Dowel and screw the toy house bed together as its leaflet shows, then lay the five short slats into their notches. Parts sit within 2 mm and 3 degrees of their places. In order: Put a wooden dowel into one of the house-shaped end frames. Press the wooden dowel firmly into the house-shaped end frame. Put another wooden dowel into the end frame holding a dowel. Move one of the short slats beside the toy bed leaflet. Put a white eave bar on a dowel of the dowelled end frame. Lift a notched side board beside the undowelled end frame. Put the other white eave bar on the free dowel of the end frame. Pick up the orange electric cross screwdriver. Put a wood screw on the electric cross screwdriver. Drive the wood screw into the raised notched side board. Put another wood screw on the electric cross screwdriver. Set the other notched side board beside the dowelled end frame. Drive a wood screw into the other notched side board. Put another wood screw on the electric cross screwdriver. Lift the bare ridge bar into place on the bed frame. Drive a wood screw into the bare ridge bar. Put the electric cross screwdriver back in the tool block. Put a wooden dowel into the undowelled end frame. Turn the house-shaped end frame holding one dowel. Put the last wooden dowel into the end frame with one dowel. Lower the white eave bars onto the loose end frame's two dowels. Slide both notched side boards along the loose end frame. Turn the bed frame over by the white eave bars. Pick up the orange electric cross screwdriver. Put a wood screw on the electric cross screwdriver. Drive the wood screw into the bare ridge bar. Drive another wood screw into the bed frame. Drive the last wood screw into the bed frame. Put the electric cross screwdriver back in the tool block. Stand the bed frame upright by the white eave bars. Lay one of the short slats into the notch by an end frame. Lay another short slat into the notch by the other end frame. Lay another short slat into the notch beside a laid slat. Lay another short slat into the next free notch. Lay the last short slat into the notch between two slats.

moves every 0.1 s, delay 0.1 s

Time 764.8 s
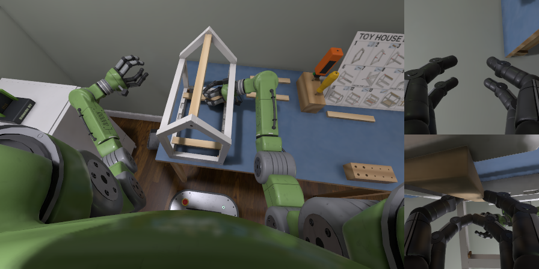C564 R507640373418553524467493406023t518483646i518522646m482506642r482496642e554614281 L436619392574500567500600499040t518528646i518472646m482472647r482528647e433624286

R501499500501500500500i497455475
R501500500i497455476
Ri497455476
R501501500500502500500i497455476
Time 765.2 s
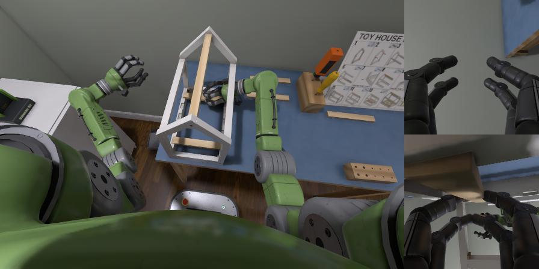C564 R507640373418552524468493405023t518483646i518522646m482506642r482496642e554614282 L436619392574500567500600500040t518528646i518472646m482472647r482528647e433624286

R501502500i497455476
Ri497455476
Ri497455476r500529480
Ri497455476
Ri497455476
R501499499500500500500i496455476
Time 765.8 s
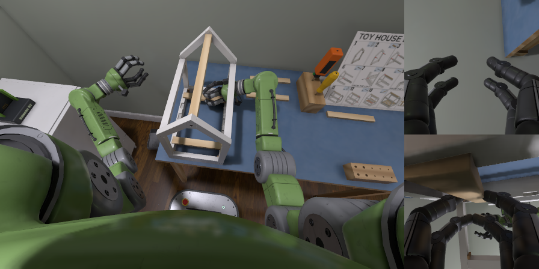C564 R507640374418552524468493406023t518483646i518522646m482506642r482496642e554614282 L436619392574500567500600500040t518528646i518472646m482472647r482528647e433624286

Ri496455476
R501500500i496456476
Ri496455476
R501499499500500500500i496455476
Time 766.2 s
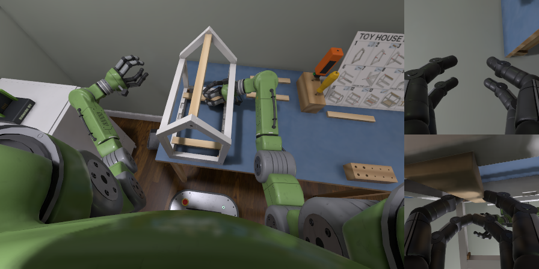C564 R507640373418553523469493405023t518483646i518522646m482506642r482496642e554614282 L436619392574500567500600499040t518528646i518472646m482472647r482528647e433624286

Ri496455476
Rm500471479r500528479
Rr500527480
Rt501531482i500457478m500473481r500525481
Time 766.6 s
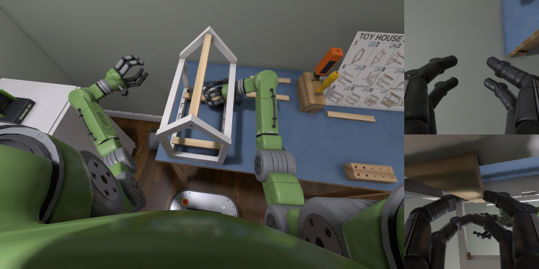C564 R507640373418553523470493405023t518483646i518522646m482506642r482496641e554613282 L436619392574500567500600500040t518528646i518472646m482472647r482528647e433624286

Rt500516493i500477492m500488492r500512492
Rt499500500i500499500m500503500r500497500
Rt500499500i500501500m500505500r500495500
Rt500499500i500501500m500505501r500495501
Rt501499500i500501500m500505501r500495501
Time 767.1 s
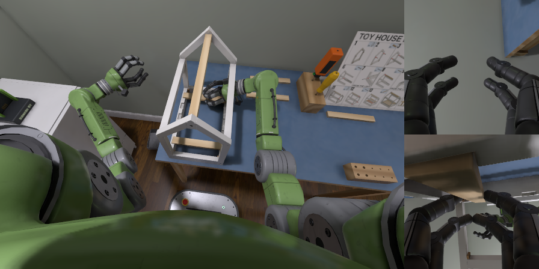C564 R507640373418553523469493405028t518481647i518525646m482509642r482493641e554613282 L436619392574500567500600500040t518528646i518472646m482472647r482528647e433624286

Rt500497500i500502500
Rt500494499i500506500m500512502r500487503
Ri500507500m500512503r500486504
Rt500497500i500503500m500511503r500487503
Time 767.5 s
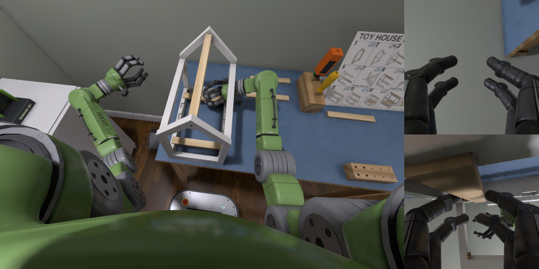C564 R507640373418553523469493405036t518476646i518528646m482517644r482485643e554614282 L436619392574500567500600500040t518528646i518472646m482472647r482528647e433624286

Ri500499500r500493502
R500498499500501500500i500496500m500503501
R500495499500502501500i500495500
R502491497500502501500i500496500
